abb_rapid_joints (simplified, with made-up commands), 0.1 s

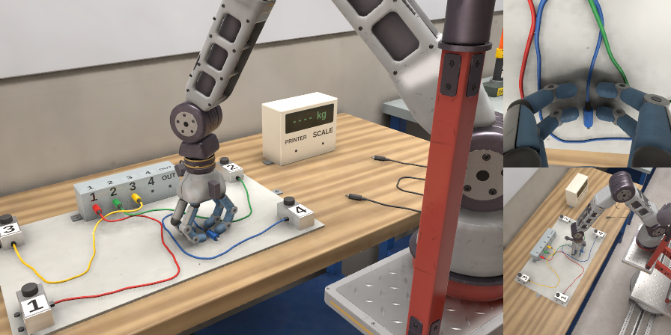R joints -35 34 118 1 29 117, 667 277 883, 0 1 -100, 13 -99 -1, 23, tips 18 -19 130, 18 19 130, -18 19 130, -18 -19 130. Torso joints 434. Camera -97 641 1398, 78 -49 -40, -54 -84 -3
MoveAbsJ [-34.7,33.5,117.9,0.8,28.6,116.8], v10, fine, tool0;
g_MoveTo 22.5;
Set_thumb [18.5,-19.4,130.4];
Set_index [18.4,19.2,130.2];
Set_middle [-18.4,19.5,130.3];
Set_ring [-18.4,-19.4,130.4];
Set_torso [434.2];

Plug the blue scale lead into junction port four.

MoveAbsJ [-34.8,33.5,117.9,0.8,28.5,116.5], v10, fine, tool0;
g_MoveTo 19.9;
Set_thumb [18.5,-16.9,130.4];
Set_index [18.4,16.2,130.2];
Set_middle [-18.4,16.5,130.3];
Set_ring [-18.4,-15.9,130.4];
